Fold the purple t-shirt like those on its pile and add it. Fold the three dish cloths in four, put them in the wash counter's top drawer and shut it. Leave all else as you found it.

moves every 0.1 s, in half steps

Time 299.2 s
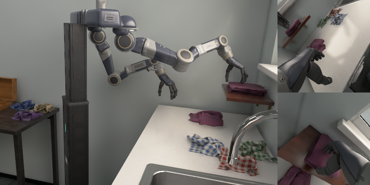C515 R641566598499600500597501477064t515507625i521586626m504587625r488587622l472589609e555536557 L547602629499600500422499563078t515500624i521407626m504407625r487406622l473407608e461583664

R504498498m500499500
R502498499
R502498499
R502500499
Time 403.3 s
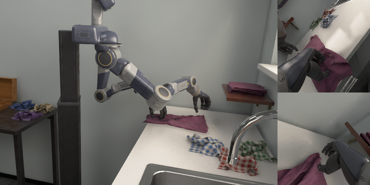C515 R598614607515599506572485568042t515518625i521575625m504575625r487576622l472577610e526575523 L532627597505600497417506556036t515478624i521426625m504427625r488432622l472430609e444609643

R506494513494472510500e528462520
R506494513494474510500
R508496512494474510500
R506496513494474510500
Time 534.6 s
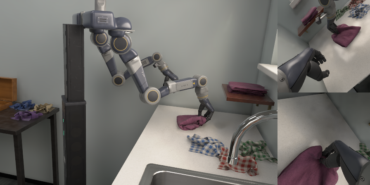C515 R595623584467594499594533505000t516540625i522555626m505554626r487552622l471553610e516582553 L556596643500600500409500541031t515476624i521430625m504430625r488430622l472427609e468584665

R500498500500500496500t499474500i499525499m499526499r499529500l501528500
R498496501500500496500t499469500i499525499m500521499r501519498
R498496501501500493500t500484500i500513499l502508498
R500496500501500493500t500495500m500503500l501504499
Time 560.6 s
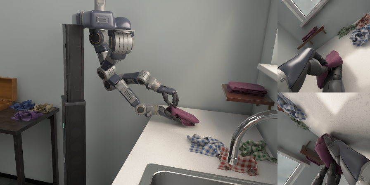C515 R566604581579439492560579493030t555603575i527644597m504653602r482645598l460623585e454563609 L554605585537593496408537512000t516463625i522448626m509448626r487453622l473451609e459589646

L485492501
Rt500501500 L487492502
Rt501501500 L489494501
L492496502
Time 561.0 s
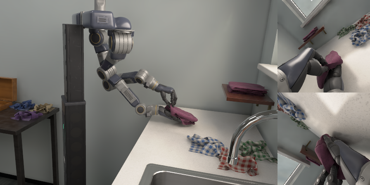C515 R566604581579439492560579493030t556604575i527644597m504653602r482645598l460623585e454563609 L551603586537593495408537512000t516463625i522448626m509448626r487453622l473451609e457590647

hold
hold
Rt499501500
Rt498501500
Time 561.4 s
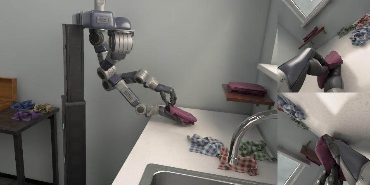C515 R566604581579439492560579493030t556604574i527644597m504653602r482645598l460623585e454563609 L551603586537593496408537512000t516463625i522448626m509448626r487453622l473451609e457590647

Lt504461480i497522490m496511494r500498500l499498500
Rt500499500 Lt502481491i499503498m496500497r500492500l498491501
Rt501500500 L499498498t500506499i499488500m497485500r499483500l498481501
Lt500516500i499483500m499480500r500481500l500480500
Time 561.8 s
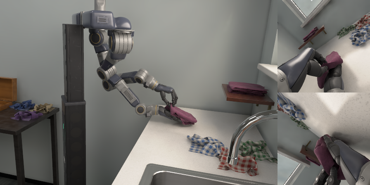C515 R566604581579439492560579493030t556604574i527644597m504653602r482645598l460623585e454563609 L551603586537593495408537512009t515463624i521441626m504439625r487441622l471437610e457590647

L499496498498500501500t500520500i499483498m500483500r501488500l501487499
Rt499500500 Lt500513500i500490498m500493499r501490500l501492499
L500496500501500502500t500504500i500497499m500499500l501496499
Lt500499500l501498500
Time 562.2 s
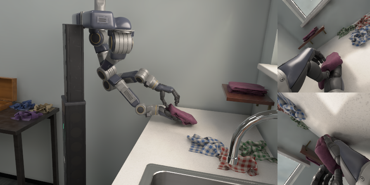C515 R566604581579439492560579493029t555604574i527644597m504653602r482645598l460623585e454563609 L551602586536593495407536512037t515479624i521428625m504428625r488428622l472426609e458589647

L499496498
L499496498501498502500
hold
hold
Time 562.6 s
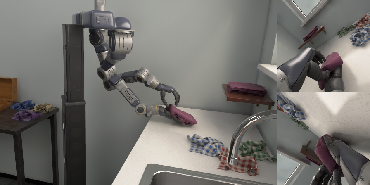C515 R566604581579439492560579493030t555604574i527644597m504653602r482645598l460623585e454563609 L551602585535594496407535511035t515478624i521428625m504428625r488428622l473426609e459589646

L499498498
L499496498498500501500
hold
L498498501
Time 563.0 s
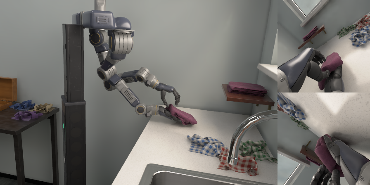C515 R566604581579439492560579493030t555604574i527644597m504653602r482645598l460623585e454563609 L552602585534594495407535511035t515478624i521428625m504428625r488428622l473426609e459589646

hold
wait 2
L496494500501502502500
L494488501
L495480503501502502500
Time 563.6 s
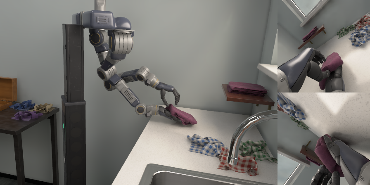C515 R566604581579439492560579493030t555604574i527644597m504653602r482645598l460623585e454563609 L551601585534594495407534511035t515478624i521428625m504428625r488428622l473426609e459589646

L492478502502502504500
L492476502
L492476502502502504500
L492478502
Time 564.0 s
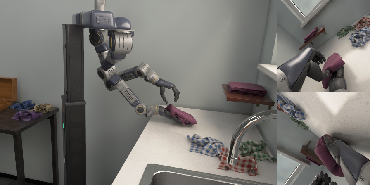C515 R566604581579439492560579493030t555604574i527644597m504653602r482645598l460623585e454563609 L550596586531595496406531513035t515478624i521428625m504428625r488428622l473426609e461588645

L495484503
hold
hold
hold
hold
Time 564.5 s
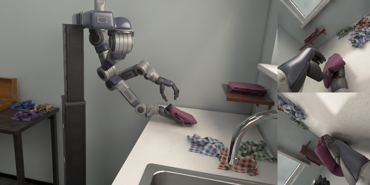C515 R566604581579439492560579493030t555604574i527644597m504653602r482645598l460623585e454563609 L549594586531595496406531513035t515478624i521428625m504428625r488428622l473426609e462588645

L498492505501502502500
L501482515502504504500
L507468528501506506500
L509458540503510510500
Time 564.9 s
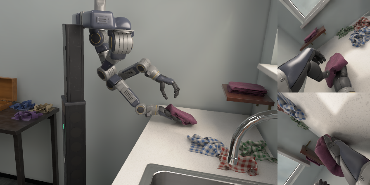C515 R566604581579439492560579493030t555604574i527644597m504653602r482645598l460623585e454563609 L550590590528596496405528516035t515478624i521428625m504428625r488428622l473426609e463587646

L509458551503512512500e530488516
L513466558501512511500
L512482561502512508500
L511492564502514504500
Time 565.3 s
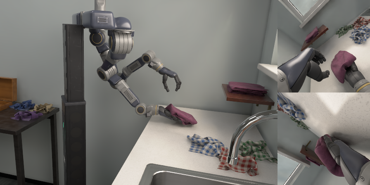C515 R566604581579439492560579493030t555604574i527644597m504653602r482645598l460623585e454563609 L553584602520598495405521525035t515478624i521428625m504428625r488428622l473426609e468586650

L509498564501514502500
L508500567501512502500
L509502569501512502500
L510502571501514502500
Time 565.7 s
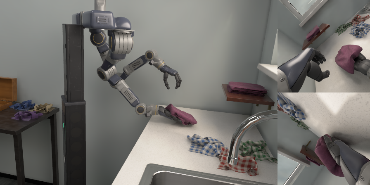C515 R565604581579439492560579493030t555604574i527644597m504653602r482645598l460623585e454563609 L555584617518598494408519535035t515478624i521428625m504428625r488428622l473426609e467586655

L510504571501514502500
L510504571501514502500
L509506569501512502500
L508506563501510502500
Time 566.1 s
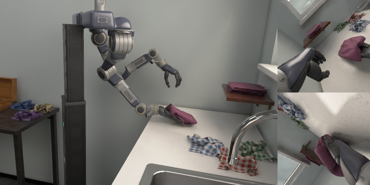C515 R566604581579439492560579493030t555604574i527644597m504653602r482645598l460623585e454563609 L557585632516598492412517544035t515478624i521428625m504428625r488428622l473426609e467585659

L505504547501508502500
L502502528
L499502512500502500500
hold
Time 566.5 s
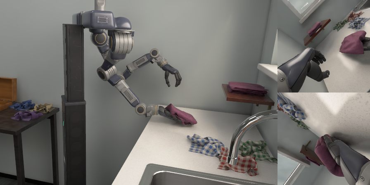C515 R566604581579439492560579493030t555604574i527644597m504653602r482645598l460623585e454563609 L558586640515599492414517548035t515478624i521428625m504428625r488428622l473426609e468585662

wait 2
L499498498
hold
L501498497
hold
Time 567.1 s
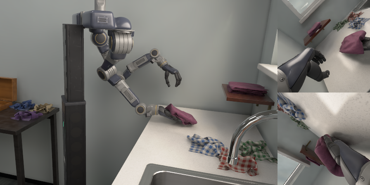C515 R566604581579439492560579493030t555604574i527644597m504653602r482645598l460623585e454563609 L558586640515599492414517548035t515478624i521428625m504428625r488428622l473426609e468585662

hold
hold
R497496499501500497500
R497494499500500496500
R496488497498500492500
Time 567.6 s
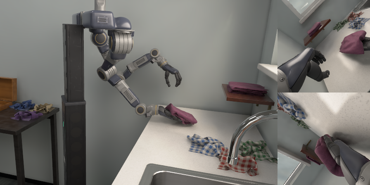C515 R565603581578437492562578493030t555604574i527644597m504653602r482645598l460623585e454563609 L559586640515599492414517548035t515478624i521428625m504428625r488428622l473426609e468585662

R494484496499500489500
R492480497499500489500
R492476497499500489500
R491474495500500487500
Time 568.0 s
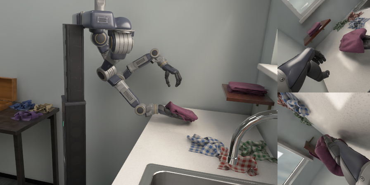C515 R564599581572431492569572493030t555604574i527644597m504653602r482645598l460623585e454564608 L559586640515599492414517548035t515478624i521428625m504428625r488428622l473426609e468585662

R489472496500500487500
R489470496498500487500
R487468495498500487500
R485466492499500489500
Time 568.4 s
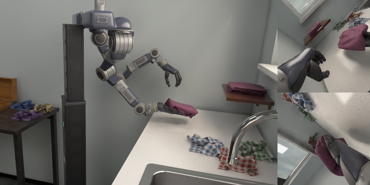C515 R561592580565425493575566492030t555604574i527644597m504653602r482645598l460623585e453563608 L559586640515599492414517548035t515478624i521428625m504428625r488428622l473426609e468585662

R484464490499500489500
R482462491499500489500
R483464493499500489500
R488472493500500491500
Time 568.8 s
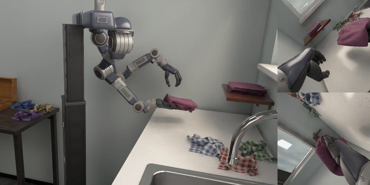C515 R558584579559420494580560492030t555604574i527644597m504653602r482645598l460623585e450562608 L558586640515599492414517548035t515478624i521428625m504428625r488428622l473426609e468585662

R491482495499500494500
hold
hold
R499498498
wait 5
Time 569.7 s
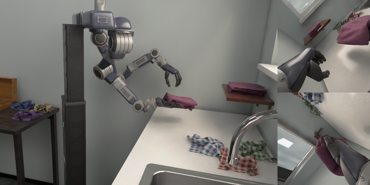C515 R557582578558419494581558492030t555604574i527644597m504653602r482645598l460623585e449561608 L559586640515599492414517548035t515478624i521428625m504428625r488428622l473426609e468585662

R499496498
R499492498 L497496499
R499486498 L498492501
R501478497500498500500 L499488503499500498500
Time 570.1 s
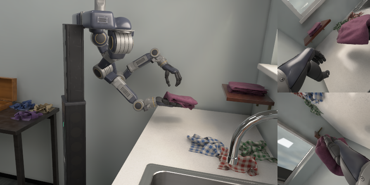C515 R557580578558419494581558492030t555604574i527644597m504653602r482645598l460623585e449561608 L559585640515599492414517548035t515478624i521428625m504428625r488428622l473426609e468584662

R504470498500496500500 L499486503
R505464497500496500500 L501482502498502496500
R507456496502496499500 L502480504
R510450497500496500500 L503476505498502496500
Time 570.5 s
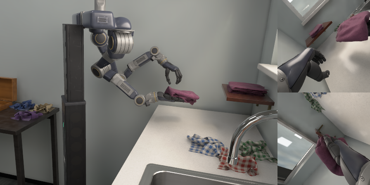C515 R559572578558419496581558494030t555604574i527644597m504653602r482645598l460623585e446559608 L559581641517598490415519549035t515478624i521428625m504428625r488428622l473426609e469584663

R514446497500494500500 L504474507498502496500
R517442498500492500500 L505472506498502496500
R519440497500492500500 L507470505498502496500
R519440497500494500500 L507470505498502496500
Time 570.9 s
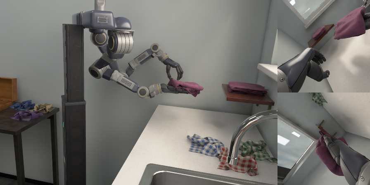C515 R564559578559419499581559499030t555604574i527644597m504653602r482645598l460623585e443560606 L561575643519597489416522550035t515478624i521428625m504428625r488428622l473426609e473582664

R519442497500494500500 L509472505498502496500
R521446498500494500500e496532469 L509472505498502496500
R523448498500492500500e501542462 L511472504497502495500
R525452497500492500500e511546459 L510474502496502495500
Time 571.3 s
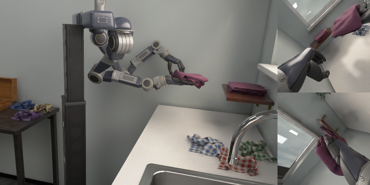C515 R569548578559419502581559503030t555604574i527644597m504653602r482645598l460623585e442566599 L564569644522597486418526551035t515478624i521428625m504428625r488428622l473426609e476579665

R526456498500492500500 L512474501496502497500
R527458500500492500500 L512474503498502496500
R526462498501494502500 L512474501497502495500
R526468498501494502500 L512474501497502495500
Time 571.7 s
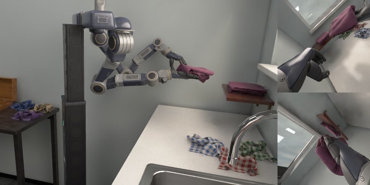C515 R575539578559419505580559507030t555604574i527644597m504653602r482645598l460623585e447578587 L567564644525596484419529551035t515478624i521428625m504428625r488428622l473426609e480576667

R529474499500492500500 L513474498498502496500
R529476499500492500500 L513476498498502496500
R530480498500494500500 L512478497498502496500
R531480500502494499500 L512478497497502495500
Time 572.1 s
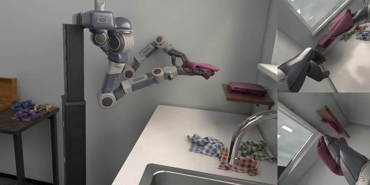C515 R582535578558419508580559511030t555604574i527644597m504653602r482645598l460623585e460590560 L570559644527595482421532552035t515478624i521428625m504428625r488428622l473426609e483574667

R531490500 L513478498497502495500
R530494503 L513478498497504495500
R533498504500504500500 L513478498496504495500
R535500503500510500500 L514478497496504495500
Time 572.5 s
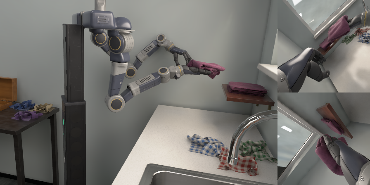C515 R590534579558419507580559511030t555604574i527644597m504653602r482645598l460623585e472593553 L574554644530593479424537553035t515478624i521428625m504428625r488428622l473426609e486571668

R537500502500512500500 L517480494497506495500
R538498504500512500500 L519482493498506496500
R543500506500512500500 L521482497496506495500
R547502510500510500500 L524482499496506495500
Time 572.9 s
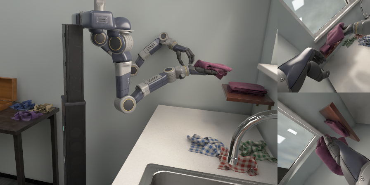C515 R599534579558419502581558503030t555604574i527644597m504653602r482645598l460623585e486592546 L578550640532592476428540557035t515478624i521428625m504428625r488428622l473426609e489567668

R548502512500512500500 L529484506496504495500
R552504515500512500500 L531484509494504496500
R555504517498512501500 L533486513494504496500
R561506519498512501500 L539486516494504496500
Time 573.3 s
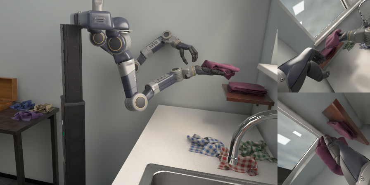C515 R608533578557418496582557496030t555604574i527644597m504653602r482645598l460623585e501588544 L582545637534590472432544559035t515478624i521428625m504428625r488428622l473426609e493563667

R565510524498510501500 L545490520494504496500
R566512526498510501500 L547494524494502496500
R495506516498498501500 L510512520498498501500 B500500500
R470502510499492503500 L510512520
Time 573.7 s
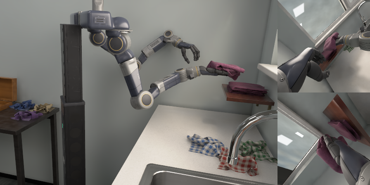C515 R612534579557418495582557494030t555604574i527644597m504653602r482645598l460623585e508586545 L584544636535589471434545560035t515478624i521428625m504428625r488428622l473426609e495561667

hold
hold
hold
L504504505498500501500
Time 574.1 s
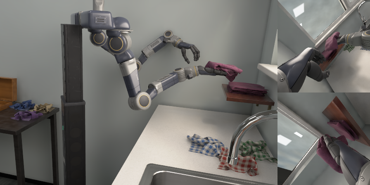C515 R611534579557418495582558494030t555604574i527644597m504653602r482645598l460623585e505587545 L584544636535589471434545560035t515478624i521428625m504428625r488428622l473426609e495561667

L503504496
L500504491
L497502490
hold
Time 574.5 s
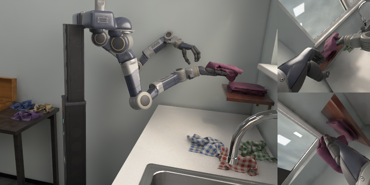C515 R613535581558419496581558494030t555604574i527644597m504653602r482645598l460623585e505587545 L585545635534589471433545560035t515478624i521428625m504428625r488428622l473426609e495562666

R494496496
L492496497
hold
hold
